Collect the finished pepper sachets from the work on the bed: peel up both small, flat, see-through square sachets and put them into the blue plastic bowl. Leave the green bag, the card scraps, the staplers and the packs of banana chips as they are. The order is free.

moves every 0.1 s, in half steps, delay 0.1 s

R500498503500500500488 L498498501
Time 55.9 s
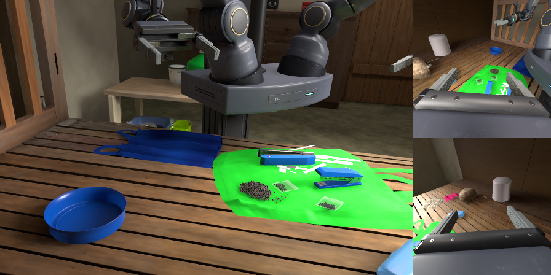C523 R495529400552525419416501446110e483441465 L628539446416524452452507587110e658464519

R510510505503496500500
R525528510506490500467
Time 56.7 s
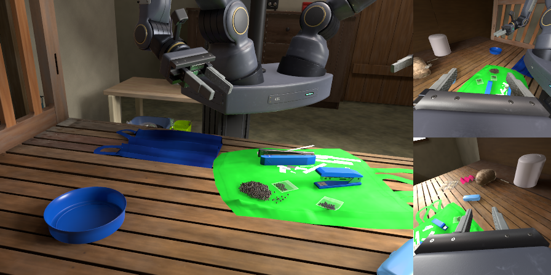C523 R512549408568540439431507428036e477447456 L628539446416524452452507587110e658464519

R562572547516474518500
R562572547513474521500
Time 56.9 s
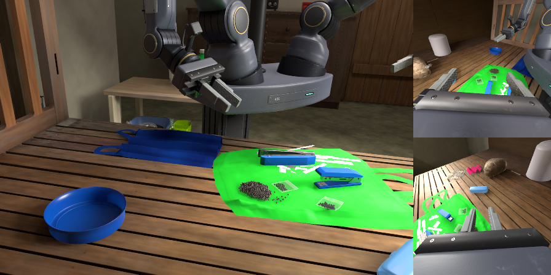C523 R519557413571548448438507422027e475450451 L628539446416524452452507587110e658464519

R557570546511476522500
R555570545511474525500
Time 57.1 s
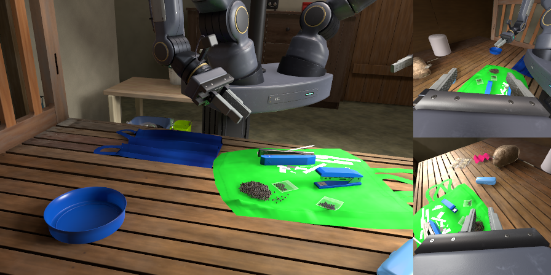C523 R526565418571555457445506417027e474454446 L628539446416524452452507587110e658464519

R552568542511476525500
R548568538508478525500
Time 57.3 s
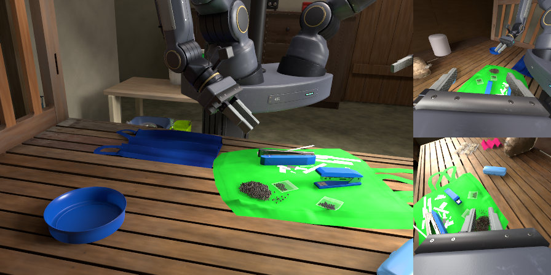C523 R532572422570563466452505412027e474458441 L628539446416524452452507587110e658464519

R545566535506478526500
R544566533505476527500
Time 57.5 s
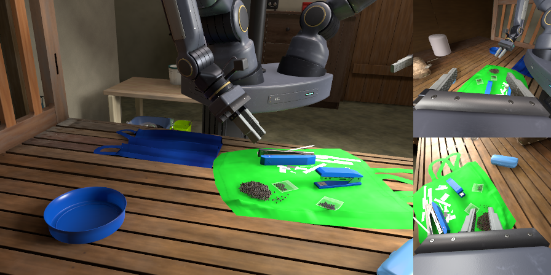C523 R537580426566570473459504409027e476463434 L628539446416524452452507587110e658464519

R537560528505480525500
R531554524504482523500
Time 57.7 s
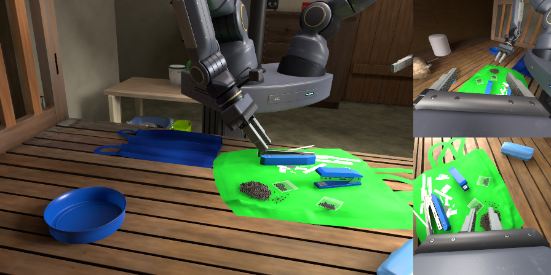C523 R541587429561577480467502406027e481467426 L628539446416524452452507587110e658464519

R521542516503486519500
R515530511502490514500e553516473
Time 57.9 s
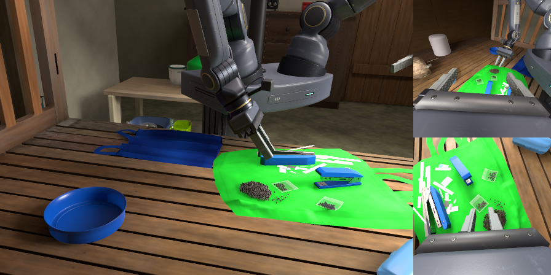C523 R545592432556581485473501404027e490471420 L628539446416524452452507587110e658464519

R508516506499494508500
R503506503
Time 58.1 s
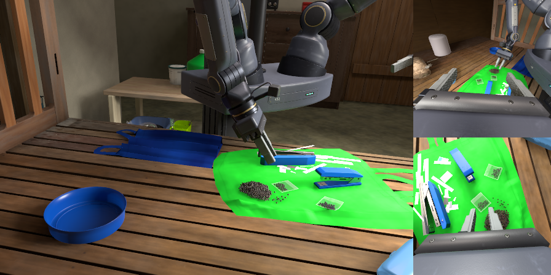C523 R546595432553584487475500403027e496473416 L628539446416524452452507587110e658464519

hold
hold
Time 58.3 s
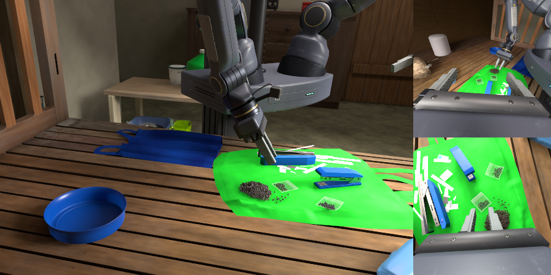C523 R546596433552584487477500403027e497474416 L628539446416524452452507587110e658464519

hold
R500498500
hold
R503496500
hold
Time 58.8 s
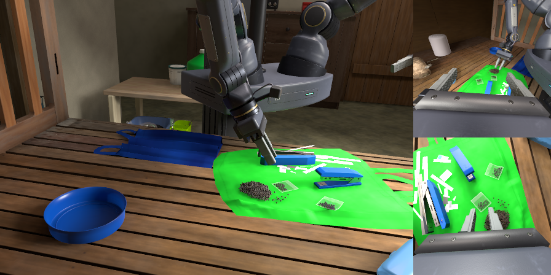C523 R546595433552584487476500403027e497474416 L628539446416524452452507587110e658464519

hold
R503504500
